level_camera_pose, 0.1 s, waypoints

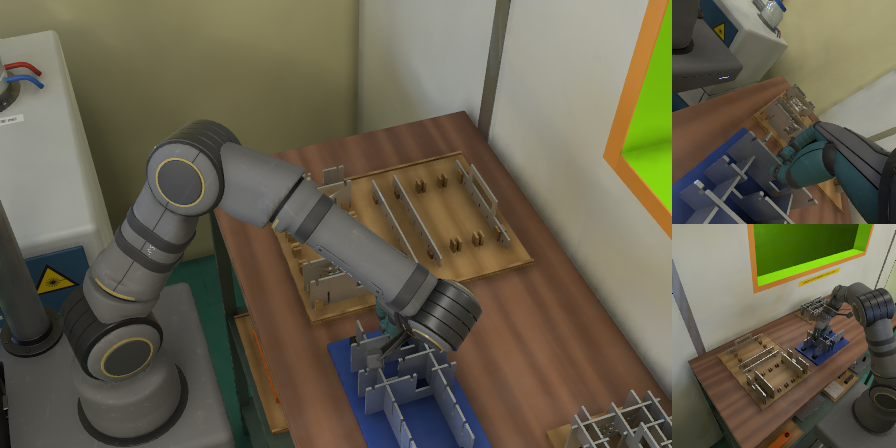R 71 925 680, 1 100 5, -32 -5 95, 0, tips 13 34 104, 17 45 105, 4 46 105. Base. Camera 1015, 0 72 69, 100 0 0
R518731420501600505468495595000t500500500i500500500m500500500 B500500500

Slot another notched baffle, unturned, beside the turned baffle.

R518737420501600505468495595000t501511496i500493497m500496498
